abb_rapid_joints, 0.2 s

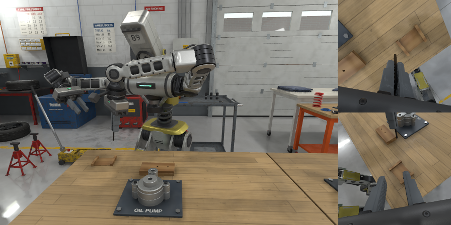R joints 85 64 -73 111 -53 66 -47, 404 -131 215, 1 76 -64, 100 -1 0, 30. L joints 119 30 -111 101 -61 72 39, 423 71 171, -3 -18 -98, -40 -90 17, 5. Torso joints 340. Base. Camera 911 562 404, -85 -45 -26, -47 88 -1
T_ROB_R: MoveAbsJ [85.1,64.3,-73.0,111.3,-52.9,65.7,-46.6], vmax, fine, tool0;
T_ROB_R: g_MoveTo 29.5;
T_ROB_L: MoveAbsJ [118.8,30.2,-111.0,100.8,-60.6,72.2,39.0], vmax, fine, tool0;
T_ROB_L: g_MoveTo 4.6;
Set_torso [339.8];
Set_base [0.0,0.0,0.0];

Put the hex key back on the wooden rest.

T_ROB_R: MoveAbsJ [85.0,65.2,-72.9,112.8,-52.8,65.3,-46.1], vmax, fine, tool0;
T_ROB_L: MoveAbsJ [119.5,27.7,-110.3,103.0,-57.5,63.4,58.3], vmax, fine, tool0;
T_ROB_L: g_MoveTo 0.0;
Set_torso [338.9];
